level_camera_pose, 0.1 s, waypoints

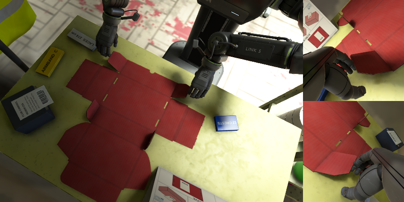R -104 680 458, 2 100 5, -44 5 -90, 35, tips 13 15 104, 17 63 105, 3 63 105, -10 64 102, -23 66 92. L 213 680 304, 2 100 4, 43 -5 90, 35, tips 13 -15 104, 17 -63 105, 3 -63 105, -10 -64 102, -23 -65 92. Base. Camera 730, 7 94 34, 100 -8 0
R474670364502600505456505410035t500500500i500500500m500500500r500500500l500500500 L553670326502600504543495590035t500500500i500500500m500500500r500500500l500500500 B500500500

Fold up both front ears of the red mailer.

R482665360503600505457506410035i502501500 L545665330502600505543495590035i501500500l501500500
